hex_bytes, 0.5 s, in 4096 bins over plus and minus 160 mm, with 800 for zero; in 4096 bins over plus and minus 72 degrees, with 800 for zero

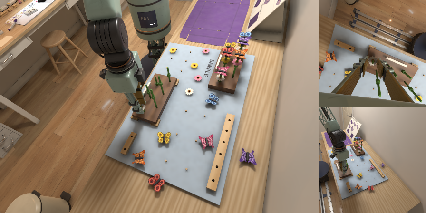R -178 610 409, 0 100 0, 15 0 99, 35. Base. Camera 1531, -13 83 54, 99 15 0

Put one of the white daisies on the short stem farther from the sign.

8037FB885800800800CFE800800800
